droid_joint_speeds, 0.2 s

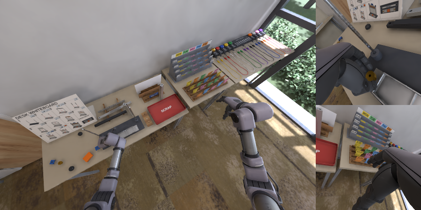R joints 8 35 117 30 -84 15, 500 -400 352, 0 0 -100, 100 0 0, 96, tips 15 -12 123, 26 105 124, 5 106 125, -16 106 122, -40 102 103. L joints -5 4 76 -34 -75 102, 349 406 47, 1 0 -100, 1 -100 0, 28, tips 15 -25 124, 22 -68 125, 5 -68 125, -12 -42 56, -28 -40 51. Torso joints 597. Base. Head 0 63. Camera 223 0 950, 45 0 -89, 0 -100 0

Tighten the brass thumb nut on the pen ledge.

[0.01, 0.00, -0.01, 0.00, 0.00, -0.01, 0.00, 0.000, 0.000, 0.000, 0.000, 0.000, 0.000, 0.000, 0.000, 0.000, 0.000, 0.000, 0.000, 0.000, 0.000, 0.000, 0.65, 0.00, -0.64, 0.46, -1.10, 1.56, 0.72, 0.000, -0.015, 0.000, 0.001, -0.005, 0.002, 0.000, 0.006, 0.000, -0.001, 0.007, 0.043, 0.004, 0.010, 0.037, 0.000, 0.000, 0.000, 0.00, 0.00, 0.00]
